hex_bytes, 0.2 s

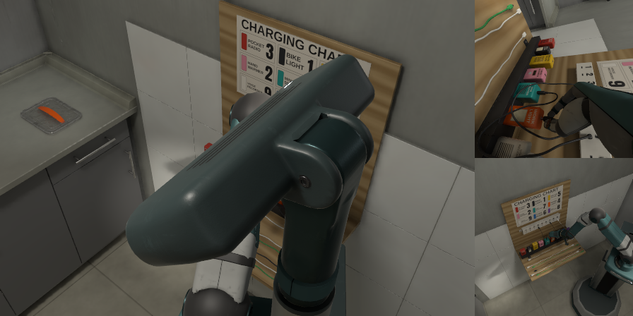R 134 1002 1008, 56 76 33, -40 -11 91, 0, tips 14 37 124, 16 56 125, 6 45 62. Base. Camera 1989, 0 67 74, 100 0 0

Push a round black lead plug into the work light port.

8207FC80B800800800FFF800800800800800800800800800800800800
